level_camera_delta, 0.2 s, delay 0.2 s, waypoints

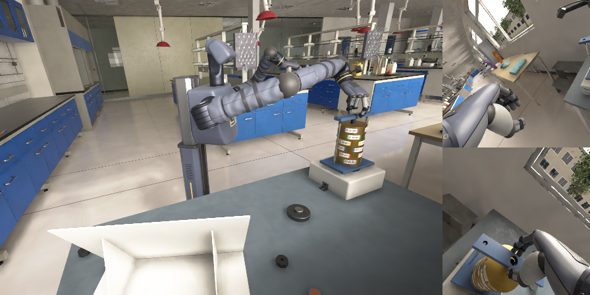R 546 242 896, 2 100 -2, 35 -2 -94, 28, tips 14 23 124, 24 66 126, 6 67 125, -10 43 55, -22 42 50. L 428 147 1319, 26 97 -3, -96 26 8, 24, tips 15 -27 124, 21 -66 126, 4 -66 125, -13 -67 122, -27 -69 109. Base. Camera 574, -2 38 93, 100 5 0

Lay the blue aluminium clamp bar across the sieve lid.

R500516500500500500486t504526492i498486496m500488495r500500500l501499500 L500500500500500500501t500501500m500501500r500500500l500499500 B500500501
